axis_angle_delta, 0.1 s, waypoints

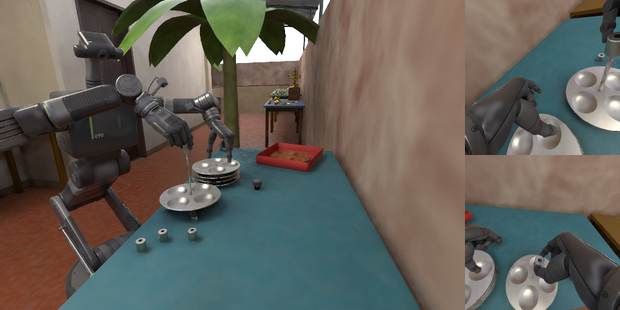R 592 -6 213, 0 43 -90, 100 0 0, 8, tips 16 30 124, 17 62 125, 6 45 63, -10 43 56, -22 42 51. L 588 155 133, 0 -21 -98, -100 0 0, 56, tips 15 2 125, 15 -95 126, 6 -44 74, -10 -40 66, -22 -40 59. Base. Camera 1155 -502 407, -58 76 -30, 80 60 -3

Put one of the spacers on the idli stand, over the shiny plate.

right position: -0.1 0.0 -0.4; rotation: -0.80 -0.60 0.02 0.5; gripper: 0.0; thumb: 0.1 1.5 -0.4; index: 0.2 -1.5 -0.5; middle: 0.0 0.0 0.0; ring: 0.0 -0.1 -0.1; little: 0.1 -0.1 0.0
left position: 0.0 0.0 0.0; rotation: 0.11 0.24 -0.97 0.6; gripper: 5.5; thumb: 0.1 -0.1 0.0; index: 0.0 0.0 0.0; middle: 0.0 0.0 0.0; ring: 0.0 0.0 0.0; little: 0.1 0.1 -0.1
base: 0.0 0.0 0.0
